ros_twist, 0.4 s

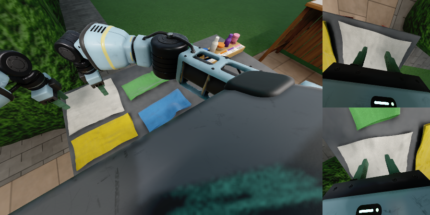R 606 32 871, 0 0 -100, -100 1 0, 49. L 620 202 874, 0 -1 -100, 100 -1 0, 51. Base. Head -31 61. Camera 173 -34 1285, 42 -25 -87, -52 -85 0

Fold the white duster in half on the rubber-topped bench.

right_twist: {linear: {x: 0.004, y: -0.003, z: -0.076}, angular: {x: 0.00, y: 0.00, z: -0.07}}
right_gripper: {position: 0.049}
left_twist: {linear: {x: 0.013, y: -0.004, z: -0.078}, angular: {x: 0.00, y: 0.00, z: -0.07}}
left_gripper: {position: 0.051}
cmd_vel: {linear: {x: 0.000, y: 0.000}, angular: {z: 0.000}}
head: {pan: 0.00, tilt: 0.00}
